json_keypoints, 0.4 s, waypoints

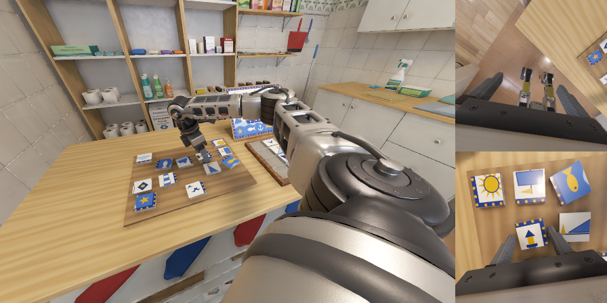R 479 -394 25, -10 -25 -96, -93 36 0, 66. L 377 145 246, 0 0 -100, 0 -100 0, 110. Base. Head -52 36. Camera 94 -69 392, 50 -64 -58, -78 -62 0
{"right": {"points": [490.5, -363.9, 140.3, 519.0, -409.0, 24.5, 438.7, -378.4, 24.7]}, "left": {"points": [376.6, 144.7, 366.1, 376.7, 79.7, 246.1, 376.6, 209.7, 246.1]}, "base": [0.0, 0.0, 0.000], "head": [-0.902, 0.621]}

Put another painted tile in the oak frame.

{"right": {"points": [490.5, -364.2, 144.4, 509.2, -405.5, 28.7, 448.6, -382.3, 28.8]}, "left": {"points": [376.5, 144.8, 366.1, 376.6, 79.8, 246.1, 376.5, 209.8, 246.1]}}
